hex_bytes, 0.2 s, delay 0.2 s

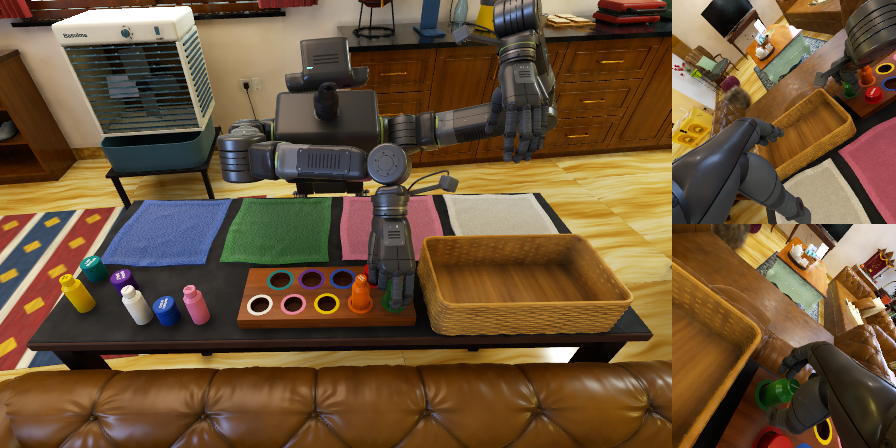R 101 499 419, 0 100 0, 0 0 -100, 47, tips 15 16 125, 23 78 125, 6 77 126, -10 41 64, -22 40 57. L 312 313 625, 0 100 0, -1 0 100, 96, tips 15 12 123, 21 -106 124, 4 -106 125, -13 -107 122, -28 -104 102. Base. Camera 572, -1 64 77, 100 2 0

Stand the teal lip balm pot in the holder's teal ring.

7FF8027BB80080080082E800800800800800800800800800800800800800800800800800800800800800000800800800800800800800800800800800800800800800800800800
